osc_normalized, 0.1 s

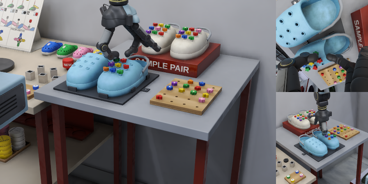R 704 -108 937, 5 -3 -100, 82 -57 6, 23, tips 0 -23 154, 30 122 159, 0 23 160, -30 122 159. Camera -504 -618 1386, 86 32 -40, 36 -93 1

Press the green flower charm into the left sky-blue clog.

[0.000, 0.000, 0.000, 0.000, 0.000, 0.000, 0.65, 0.000, 0.000, 0.000, 0.000, 0.000, 0.000, 0.000, 0.000, 0.000, 0.000, 0.000, 0.000]
